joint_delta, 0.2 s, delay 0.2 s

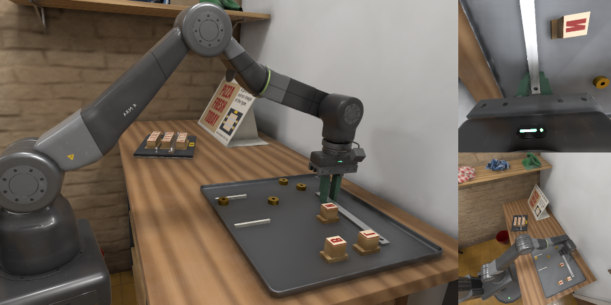R joints 11 57 51 0 72 -87, 699 -187 17, 0 0 -100, -97 24 0, 19. Torso joints 444. Base. Camera 78 -677 365, 51 80 -31, 85 -52 5

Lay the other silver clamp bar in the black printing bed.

R494465482500553506481
